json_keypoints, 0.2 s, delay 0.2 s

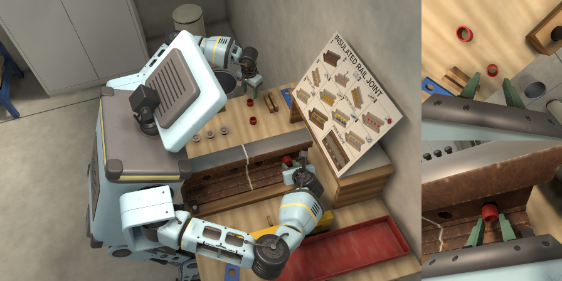R 556 -49 102, 0 81 -58, 100 0 0, 32. L 535 386 77, -1 -1 -100, -51 86 0, 50. Base. Camera 216 -765 1316, 5 61 -79, 96 -24 -12
{"right": {"points": [556.0, -146.3, 171.5, 530.3, -48.4, 101.9, 582.1, -48.6, 101.8]}, "left": {"points": [535.6, 386.7, 197.2, 516.7, 416.1, 77.2, 552.9, 355.9, 77.3]}, "base": [0.0, 0.0, 0.000]}

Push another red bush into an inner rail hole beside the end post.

{"right": {"points": [557.7, -134.6, 170.2, 539.2, -36.8, 100.6, 577.0, -36.9, 100.6]}, "left": {"points": [536.8, 386.9, 149.9, 518.2, 416.3, 29.9, 554.3, 356.1, 30.0]}}
